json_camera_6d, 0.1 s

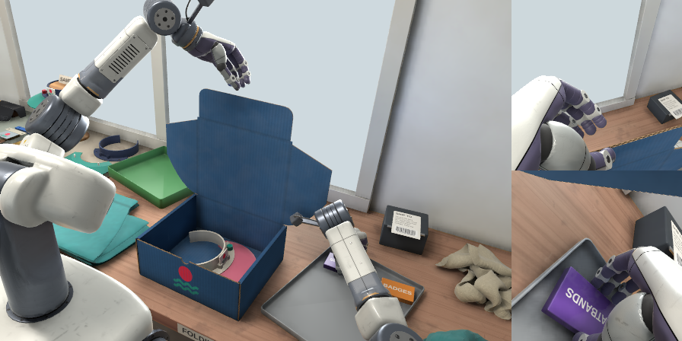R 234 242 1073, 13 91 40, 45 -41 79, 52, tips 15 13 125, 21 80 126, 4 80 126, -13 75 121, -27 77 109. L -36 -206 941, 50 85 17, -47 43 -77, 23, tips 15 -28 124, 21 -66 125, 4 -66 125, -12 -66 122, -27 -68 109. Camera 739, 6 -87 -48
{"right": {"position": [0.234, 0.242, 1.073], "rotation": [-0.883, -0.077, 0.463, 0.452, -0.411, 0.792], "gripper": 0.052, "thumb": [0.015, 0.013, 0.125], "index": [0.021, 0.080, 0.126], "middle": [0.004, 0.080, 0.126], "ring": [-0.013, 0.075, 0.121], "little": [-0.027, 0.077, 0.109]}, "left": {"position": [-0.036, -0.206, 0.941], "rotation": [0.728, -0.303, -0.615, -0.470, 0.433, -0.769], "gripper": 0.023, "thumb": [0.015, -0.028, 0.124], "index": [0.021, -0.066, 0.125], "middle": [0.004, -0.066, 0.125], "ring": [-0.012, -0.066, 0.122], "little": [-0.027, -0.068, 0.109]}}

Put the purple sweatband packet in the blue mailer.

{"right": {"position": [0.234, 0.241, 1.072], "rotation": [-0.883, -0.077, 0.463, 0.452, -0.411, 0.792], "gripper": 0.036, "thumb": [0.016, 0.024, 0.124], "index": [0.021, 0.074, 0.125], "middle": [0.004, 0.076, 0.125], "ring": [-0.013, 0.076, 0.121], "little": [-0.027, 0.077, 0.109]}, "left": {"position": [-0.036, -0.206, 0.941], "rotation": [0.728, -0.303, -0.615, -0.470, 0.433, -0.769], "gripper": 0.023, "thumb": [0.015, -0.027, 0.124], "index": [0.021, -0.066, 0.125], "middle": [0.004, -0.066, 0.125], "ring": [-0.012, -0.066, 0.122], "little": [-0.027, -0.068, 0.110]}}
